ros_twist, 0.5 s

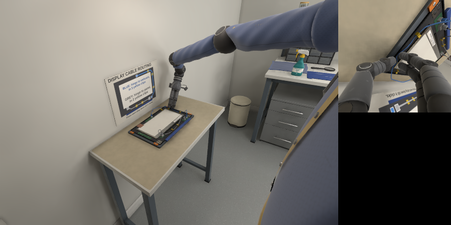R 936 -443 854, -13 53 -84, -64 61 47, 6, tips 0 -8 174, 15 21 178, -15 20 178. Base. Camera 164 330 1468, 61 -59 -52, -72 -70 -5

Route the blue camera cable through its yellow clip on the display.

twist: {linear: {x: 0.000, y: 0.009, z: 0.009}, angular: {x: -0.15, y: -0.01, z: -0.01}}
gripper: {position: 0.004}
thumb: {thumb_x: 0.000, thumb_y: 0.004, thumb_z: 0.000}
index: {index_x: 0.000, index_y: 0.000, index_z: 0.000}
middle: {middle_x: 0.000, middle_y: 0.000, middle_z: 0.000}
cmd_vel: {linear: {x: 0.000, y: 0.000}, angular: {z: 0.000}}
